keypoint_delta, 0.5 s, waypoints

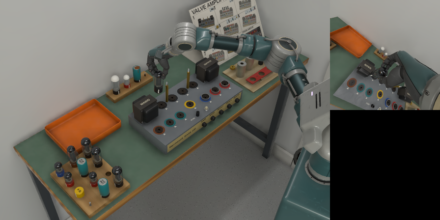R -24 890 1089, 0 100 -1, -73 0 68, 26, tips 15 25 124, 24 66 126, 5 66 125, -11 43 56, -22 42 51. Base. Camera 1175, 0 70 71, 100 0 0

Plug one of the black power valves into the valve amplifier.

R612492655496500525502499476t504534486i497481493m500484493r500500500l500500500 B500500500
